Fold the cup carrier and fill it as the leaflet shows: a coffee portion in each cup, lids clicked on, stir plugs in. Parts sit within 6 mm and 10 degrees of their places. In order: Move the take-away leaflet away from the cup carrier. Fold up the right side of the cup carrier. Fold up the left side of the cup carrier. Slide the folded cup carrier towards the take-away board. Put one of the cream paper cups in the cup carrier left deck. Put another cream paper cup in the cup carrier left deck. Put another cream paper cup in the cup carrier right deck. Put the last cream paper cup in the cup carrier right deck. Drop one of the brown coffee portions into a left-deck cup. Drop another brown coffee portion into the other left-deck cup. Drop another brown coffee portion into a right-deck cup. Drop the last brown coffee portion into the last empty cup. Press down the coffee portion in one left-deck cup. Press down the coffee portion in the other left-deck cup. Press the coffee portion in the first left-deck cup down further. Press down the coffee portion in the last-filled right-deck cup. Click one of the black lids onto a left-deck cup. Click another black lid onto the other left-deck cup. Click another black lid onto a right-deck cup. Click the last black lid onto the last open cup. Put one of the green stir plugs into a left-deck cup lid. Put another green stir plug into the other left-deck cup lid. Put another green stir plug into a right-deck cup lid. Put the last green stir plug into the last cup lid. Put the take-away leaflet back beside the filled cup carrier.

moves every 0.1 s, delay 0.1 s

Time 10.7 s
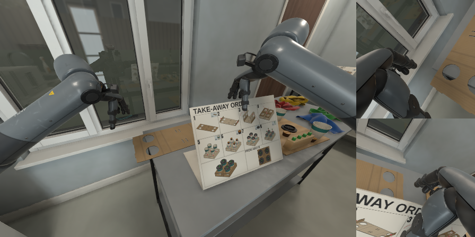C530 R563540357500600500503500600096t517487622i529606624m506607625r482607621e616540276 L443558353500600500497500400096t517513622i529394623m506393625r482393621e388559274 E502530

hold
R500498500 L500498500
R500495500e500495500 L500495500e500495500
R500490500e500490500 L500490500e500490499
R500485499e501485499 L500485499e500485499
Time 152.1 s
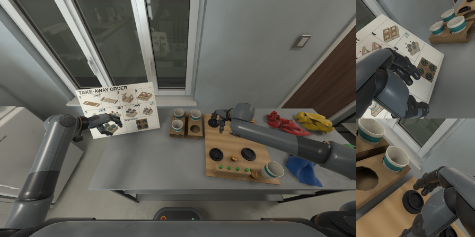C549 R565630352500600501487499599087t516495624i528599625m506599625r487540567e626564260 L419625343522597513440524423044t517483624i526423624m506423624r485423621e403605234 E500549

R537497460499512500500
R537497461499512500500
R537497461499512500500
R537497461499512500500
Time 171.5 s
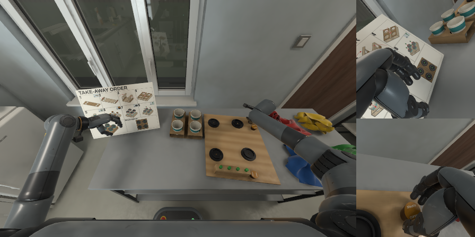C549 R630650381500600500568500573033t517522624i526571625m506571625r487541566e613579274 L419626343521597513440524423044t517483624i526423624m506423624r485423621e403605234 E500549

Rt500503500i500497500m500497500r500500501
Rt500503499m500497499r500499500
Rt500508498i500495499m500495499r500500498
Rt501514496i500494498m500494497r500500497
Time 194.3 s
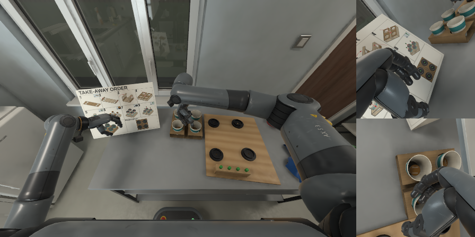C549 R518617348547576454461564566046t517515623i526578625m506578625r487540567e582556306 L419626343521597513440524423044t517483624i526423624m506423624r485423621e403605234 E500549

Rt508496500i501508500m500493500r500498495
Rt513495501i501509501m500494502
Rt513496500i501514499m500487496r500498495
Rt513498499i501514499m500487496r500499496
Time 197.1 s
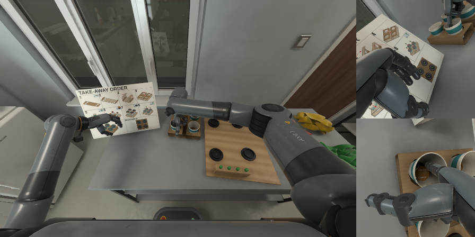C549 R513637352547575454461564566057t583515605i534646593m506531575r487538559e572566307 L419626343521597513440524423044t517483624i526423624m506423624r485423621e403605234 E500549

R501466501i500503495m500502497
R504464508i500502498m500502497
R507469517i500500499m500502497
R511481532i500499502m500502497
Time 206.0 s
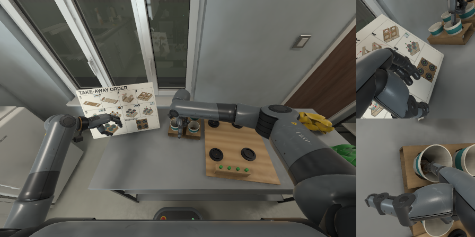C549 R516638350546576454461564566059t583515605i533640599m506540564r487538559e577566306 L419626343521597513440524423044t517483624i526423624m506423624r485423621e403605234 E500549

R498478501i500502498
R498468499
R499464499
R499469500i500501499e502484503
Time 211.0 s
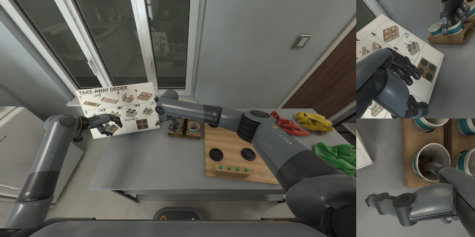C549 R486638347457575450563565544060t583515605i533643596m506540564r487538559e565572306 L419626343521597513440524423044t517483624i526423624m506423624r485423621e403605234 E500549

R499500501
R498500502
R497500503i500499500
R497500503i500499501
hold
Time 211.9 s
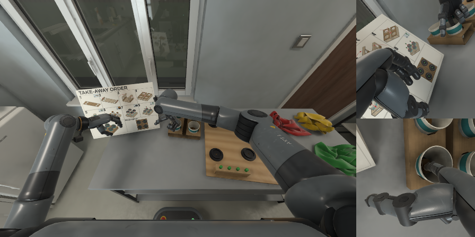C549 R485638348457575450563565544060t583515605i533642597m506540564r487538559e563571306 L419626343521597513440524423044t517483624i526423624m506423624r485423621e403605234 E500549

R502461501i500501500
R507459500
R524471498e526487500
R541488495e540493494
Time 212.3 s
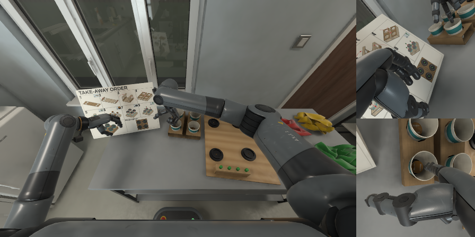C549 R487623348457575450563564544060t583515605i533643597m506540564r487538559e567566308 L419626343521597513440524423044t517483624i526423624m506423624r485423621e403605234 E500549

R550497493i500501499e545498489
R550499493e543499486
R540500494e533500487
R527500495i500501498e523498490
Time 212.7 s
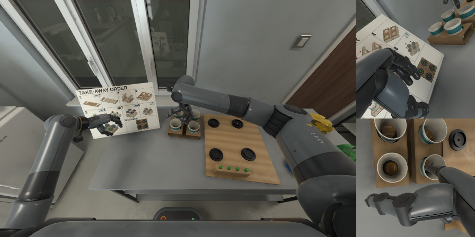C549 R506619345457575450563565544060t583515605i533644596m506540564r487538559e585564303 L419626343521597513440524423044t517483624i526423624m506423624r485423621e403605234 E500549

R513500498
R504500500
Ri500503496
hold
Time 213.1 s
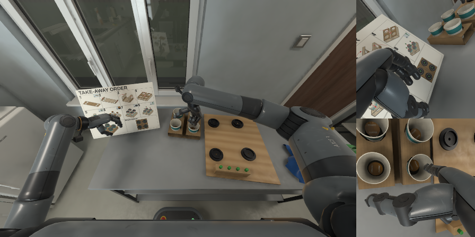C549 R514619344457575450562565544060t583515605i533642597m506540564r487538559e591563301 L419626343521597513440524423044t517483624i526423624m506423624r485423621e403605234 E500549

R499502501
R497509505
R495517509
R496525508
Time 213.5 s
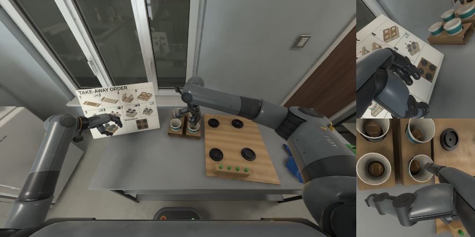C549 R513622346457575450562565544061t583515605i534644595m506540564r487538559e589565302 L419625343521597514440524423044t517483624i526423624m506423624r485423621e403605234 E500549

R498528503
R500528500
R501526499
R500517499
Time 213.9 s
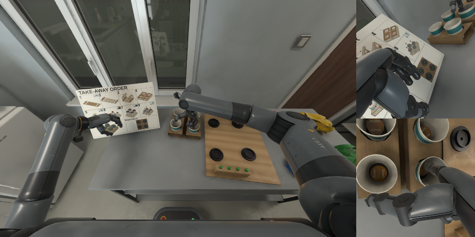C549 R512633347457575449562565543061t583515605i534645595m506540564r487538559e587569301 L419626343521597513440524423044t517483624i526423624m506423624r485423621e403605234 E500549

R500510500
R500504500
hold
Ri500504495
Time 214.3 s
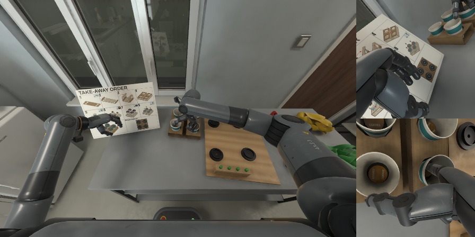C549 R512638347457575450563565544061t583515605i534645594m506540564r487538559e586571301 L419626343521597513440524423044t517483624i526423624m506423624r485423621e403605234 E500549

hold
Ri500503495
Ri500499501
R500500499i499495506
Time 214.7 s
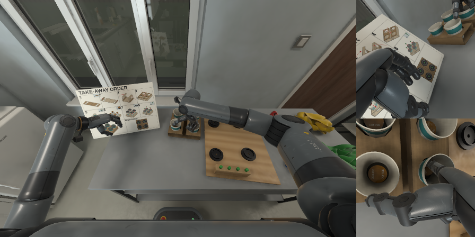C549 R512638347457575450563565544063t583515605i534648589m506540564r487538559e586571301 L419626343521597513440524423044t517483624i526423624m506423624r485423621e403605234 E500549

R501500496
R502500495i499496505
R502500495i499496506
R501500496
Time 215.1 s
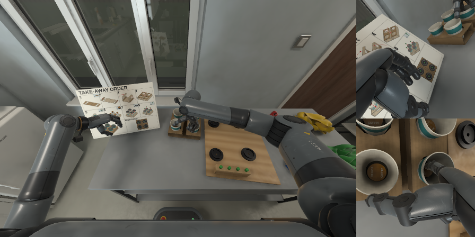C549 R513638346457575450563564544060t583515605i533644595m506540564r487538559e587571300 L419626343521597513440524423044t517483624i526423624m506423624r485423621e403605234 E500549

Ri499496505
Ri500499501
Ri500504495
hold
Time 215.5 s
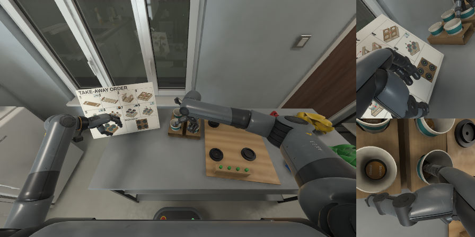C549 R513638345458576450563564544059t583515605i533641599m506540564r487538559e588571300 L419626343521597513440524423044t517483624i526423624m506423624r485423621e403605234 E500549

R500500501i500504495
R501500503i500503495
Ri500503495
R500500501i500503495
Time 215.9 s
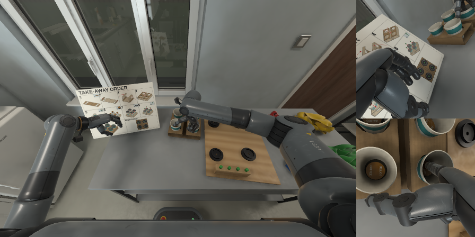C549 R513638346457575450563565544061t583515605i534646593m506540564r487538559e587571300 L419626343521597513440524423044t517483624i526423624m506423624r485423621e403605234 E500549

hold
hold
R500499500i500504494
R500496499
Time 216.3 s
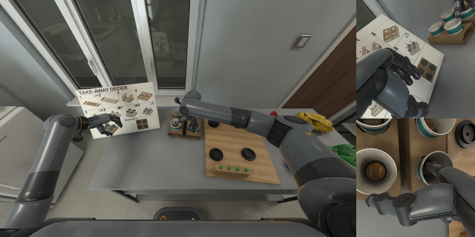C549 R513638346457575450563565544062t583515605i534646592m506540564r487538559e587571300 L419626343521597513440524423044t517483624i526423624m506423624r485423621e403605234 E500549

R501487499i500502497
R501476499i500497504
R500466499i499496506e504482505
R500462502i499496506e503481505
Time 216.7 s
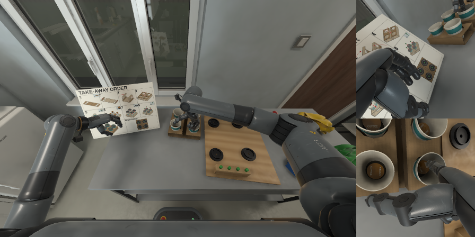C549 R513628345457575450563565544062t583515605i534646592m506540564r487538559e589567301 L419626343521597513440524423044t517483624i526423624m506423624r485423621e403605234 E500549

R503472518i500496504
R505486534i500498502
R507494543i500499501
R507498543500500499500
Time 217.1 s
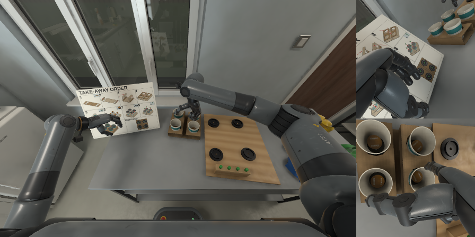C549 R515620356457575450562565544060t583515605i533643596m506540564r487538559e586563303 L419626343521597514440524423044t517483624i526423624m506423624r485423621e403605234 E500549

R506499534
R504499523
R502500512
hold
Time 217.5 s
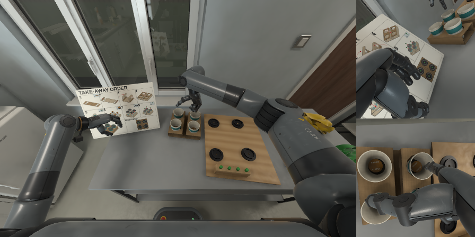C549 R517620369458575449563565543060t583515605i533643596m506540564r487538559e575561307 L419626343521597513440524423044t517483624i526423624m506423624r485423621e403605234 E500549

R501500500
hold
hold
R503500497500495500500
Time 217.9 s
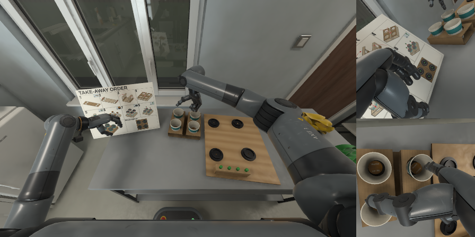C549 R517620369458575450563564544060t583515605i533643596m506540564r487538559e575561307 L419626343521597513440524423044t517483624i526423624m506423624r485423621e403605234 E500549

R506500493500489500500
R508500490500485501500
R509500488500483501500
R511500487500481500500
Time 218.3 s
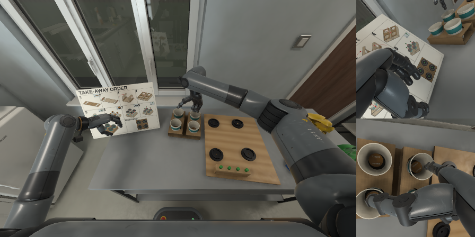C549 R521620365469575442552564556060t583515605i533643596m506540564r487538559e580561306 L419626343521597513440524423044t517483624i526423624m506423624r485423621e403605234 E500549

R511500487500481500500e513496497
R510500488500481500500e512495497
R511499489500481500500
R511500489499481500500
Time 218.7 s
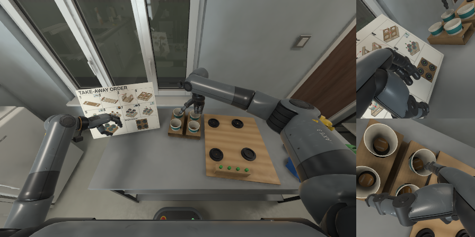C549 R525620360485576437536564568060t583515605i533643596m506540564r487538559e584560305 L419626343521597513440524423044t517483624i526423624m506423624r485423621e403605234 E500549

R511500489499481500500
R512500491500482500500
R512500492500482500500
R512500493500481500500
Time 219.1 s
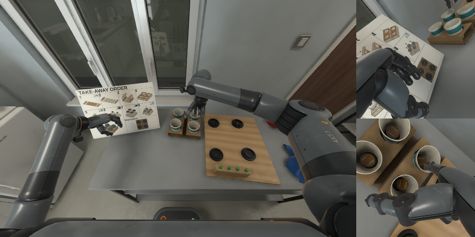C549 R531620356504576435515564575060t583515605i533643596m506540564r487538559e589559303 L419626343521597513440524423044t517483624i526423624m506423624r485423621e403605234 E500549

R511500493500481500500
R511500494499482500500
R511500495499482500500
R511499497500481500500
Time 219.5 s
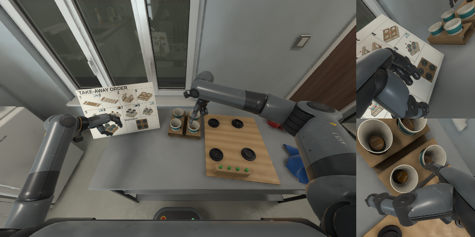C549 R537620353522575438493565576060t583515605i533643596m506540564r487538559e593558301 L419626343521597513440524423044t517483624i526423624m506423624r485423621e403605234 E500549

R510499497500481500500
R510500498500482500500e507493497
R509500498500481500500e506495497
R509500499500481500500e506496497
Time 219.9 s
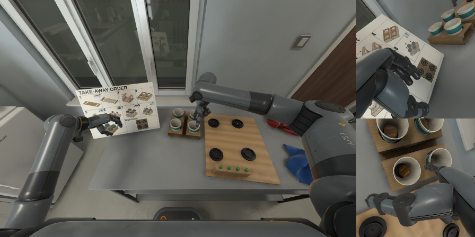C549 R542620352539576447472564571060t583515605i533643596m506540564r487538559e596557299 L419626343521597513440524423044t517483624i526423624m506423624r485423621e403605234 E500549

R508500500500482500500e505499497
R507499501500482500500e504498498
R507500501499481500500
R506500502500481500500
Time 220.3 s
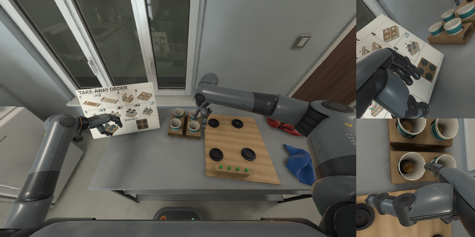C549 R546619353554575463450564558060t583515605i533643596m506540564r487538559e599555298 L419625343521597513440524423044t517483624i526423624m506423624r485423621e403605234 E500549

R506500502500482500500
R505500502500482500500
R504500503500482500500
R503500503500485500500
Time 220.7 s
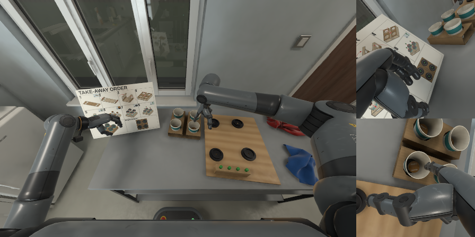C549 R548619355562575477437564544060t583515605i533643596m506540564r487538559e600555297 L419625343521597513440524423044t517483624i526423624m506423624r485423621e403605234 E500549

R502500502500489500500
R501500501500494500500
hold
hold
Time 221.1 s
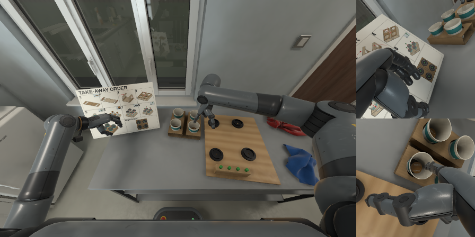C549 R549620356564575486432564535060t583515605i533643596m506540564r487538559e601555297 L419625343521597513440524423044t517483624i526423624m506423624r485423621e403605234 E500549

R503510503
R505520506
R504526504
R501528501
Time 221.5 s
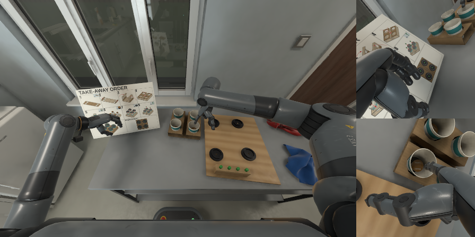C549 R551625357564575486432564535060t583515605i533643596m506540564r487538559e600557297 L419625343521597513440524423044t517483624i526423624m506423624r485423621e403605234 E500549

R500528499
R500524500
R500517500
R500509500
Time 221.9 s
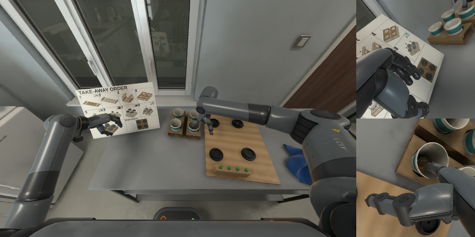C549 R551636357564575486432565535060t583515605i533643596m506540564r487538559e598562297 L419625343521597513440524423044t517483624i526423624m506423624r485423621e403605234 E500549

hold
R500501499
Ri500499501
hold
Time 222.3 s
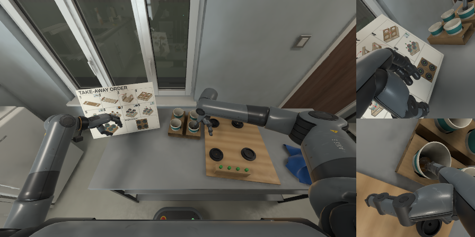C549 R551638357564576486432564535060t583515605i533643596m506540564r487538559e598563297 L419625343521597513440524423044t517483624i526423624m506423624r485423621e403605234 E500549

Ri500499501
R500501499i500499501
R500501497e500496501
R500500496
R499500497i500499500
R499500498
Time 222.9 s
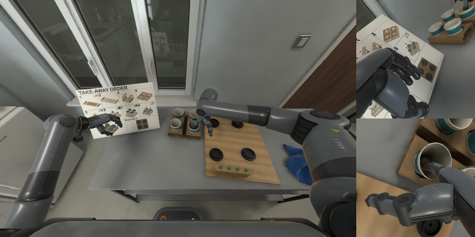C549 R550638357564576486432564535060t583515605i533642597m506540564r487538559e599562297 L419626343521597513440524423044t517483624i526423624m506423624r485423621e403605234 E500549

Ri500501499
Ri500500501
Ri500497504
hold
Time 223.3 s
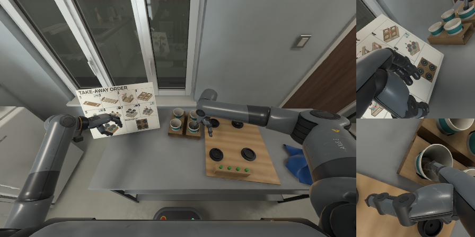C549 R550638356564576486432564535060t583515605i533643596m506540564r487538559e599562297 L419626343521597513440524423044t517483624i526423624m506423624r485423621e403605234 E500549

R501495500
R501485500i500499502
R499474500i500502498
R498465500i500502497
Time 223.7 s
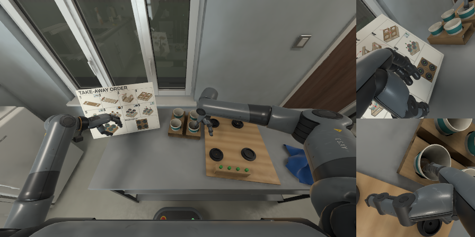C549 R550634356564576486432564535059t583515605i533640600m506540564r487538559e600560296 L419626343521597513440524423044t517483624i526423624m506423624r485423621e403605234 E500549

R499466500i500504495
R499473500i501504495
R500483500i501504495
Ri500503496
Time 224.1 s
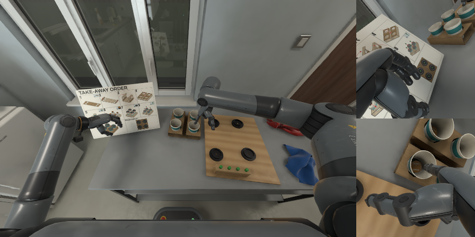C549 R550620356564576486432564535060t583515605i533643597m506540564r487538559e601555297 L419626343521597513440524423044t517483624i526423624m506423624r485423621e403605234 E500549

R500499500
hold
hold
R499500497500505500500
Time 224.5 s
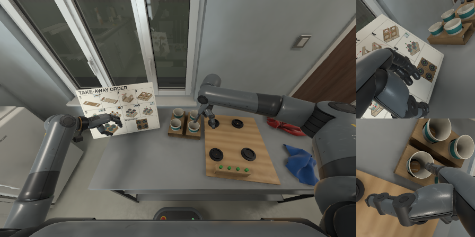C549 R550620356564575486432564535061t583515605i534644595m506540564r487538559e601555297 L419626343521597513440524423044t517483624i526423624m506423624r485423621e403605234 E500549

R497500494500510500500
R496500491500514500500
R495500489500517500500
R494500488500518500500
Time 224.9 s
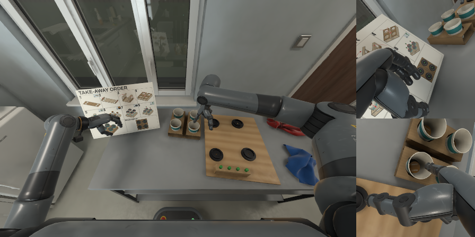C549 R548620353561575475439564546061t583515605i534644595m506540564r487538559e601555296 L419626343521597513440524423044t517483624i526423624m506423624r485423621e403605234 E500549

R494500489500518500500
R493500490500518500500e499499501
R492500491500518500500
R492499491500518500500
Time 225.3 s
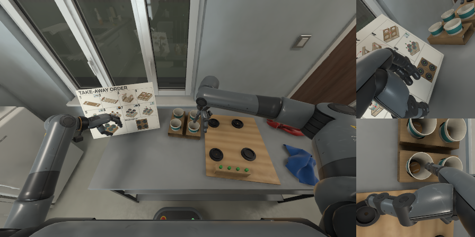C549 R544620347550576458456564563061t583515605i534645595m506540564r487538559e601556296 L419626343521597513440524423044t517483624i526423624m506423624r485423621e403605234 E500549

R491500491499518500500
R491500492500518500500
R490500493500518500500
R490500493500518500500
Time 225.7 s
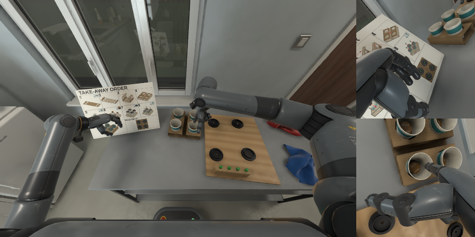C549 R541620343538575447473564571061t583515605i534645595m506540564r487538559e601557296 L419626343521597513440524423044t517483624i526423624m506423624r485423621e403605234 E500549

R489500494500518500500
R489500495500517500500
R489500496500517500500
R488500496500518500500
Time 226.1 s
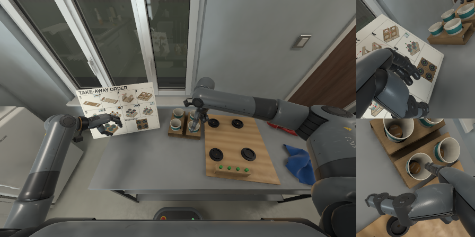C549 R534620340521575438495564576061t583515605i534645595m506540564r487538559e599559297 L419626343521597513440524423044t517483624i526423624m506423624r485423621e403605234 E500549

R489500497500517500500e496500503
R491500498500514500500
R493499499500510500500
R496500499500505500500
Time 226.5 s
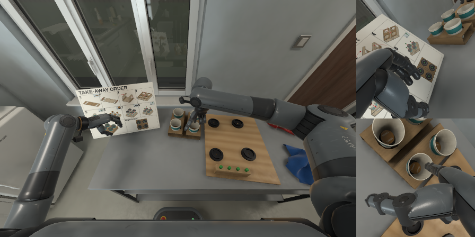C549 R530619339507575435512564576061t583515605i534645595m506540564r487538559e598559298 L419625343521597513440524423044t517483624i526423624m506423624r485423621e403605234 E500549

R499500499
hold
hold
R503510498
R506520496
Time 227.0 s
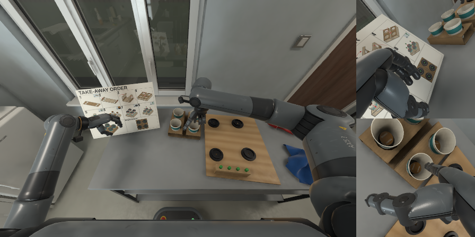C549 R529619339506575435513564575061t583515605i534645595m506540564r487538559e598559298 L419625343521597513440524423044t517483624i526423624m506423624r485423621e403605234 E500549

R504526497
R501527499
R500527499
R500524500
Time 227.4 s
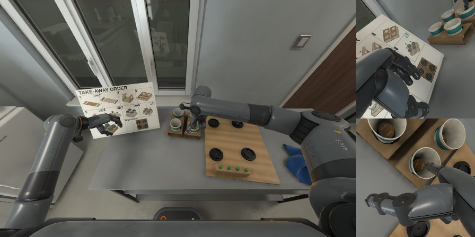C549 R531630338506575434513565575061t583515605i534645595m506540564r487538559e598564297 L419625343521597513440524423044t517483624i526423624m506423624r485423621e403605234 E500549

R500517500
R501509500
R501504500
R500501500
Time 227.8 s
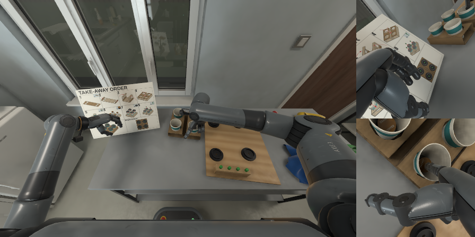C549 R531638338506575434513565575061t583515605i534645595m506540564r487538559e597567296 L419625343521597513440524423044t517483624i526423624m506423624r485423621e403605234 E500549

Ri500504495
hold
Ri500503495
R498500500i500498502
